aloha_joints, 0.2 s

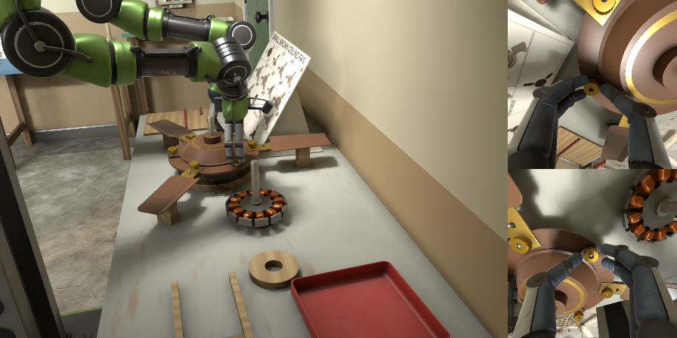R joints -15 3 80 33 -65 114, 475 -64 93, -3 -6 -100, -31 -95 6, 27, tips 0 -23 146, 12 21 146, -12 20 147. L joints -11 15 63 23 -107 40, 485 108 89, 5 3 -100, -88 -47 -6, 18, tips 0 20 146, 12 -14 147, -12 -16 146. Torso joints 833. Base. Camera 312 -995 526, 19 87 -45, 97 -23 -4
[-0.188, 0.266, 1.102, 0.399, -1.870, 0.697, 0.14, 0.000, 0.020, 0.146, 0.012, -0.014, 0.147, -0.012, -0.016, 0.146, -0.266, 0.050, 1.393, 0.582, -1.137, 1.987, 0.21, 0.000, -0.023, 0.146, 0.012, 0.021, 0.146, -0.012, 0.020, 0.147, 0.833, 0.000, 0.000, 0.000]

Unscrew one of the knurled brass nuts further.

[-0.170, 0.241, 1.134, 0.485, -1.796, 0.878, 0.04, 0.000, 0.009, 0.142, 0.012, -0.007, 0.144, -0.012, -0.009, 0.144, -0.317, -0.003, 1.434, 0.375, -0.872, 2.495, 0.13, 0.000, -0.017, 0.145, 0.012, 0.017, 0.146, -0.012, 0.015, 0.147, 0.833, 0.000, 0.000, -0.001]
